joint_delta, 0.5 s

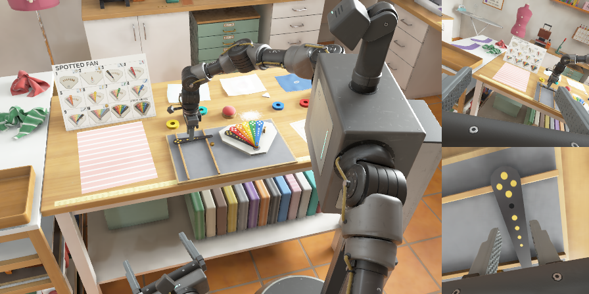R joints 67 48 -97 54 -59 2 -100, 543 -527 46, 5 1 -100, 29 -96 0, 38. L joints 15 59 18 108 -60 31 -110, 509 378 474, 52 -85 -9, -85 -52 9, 110. Torso joints 909. Camera 372 832 1152, 2 -76 -65, -100 -3 1

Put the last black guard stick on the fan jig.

R491488495475508509491500 L501500499499500500500500
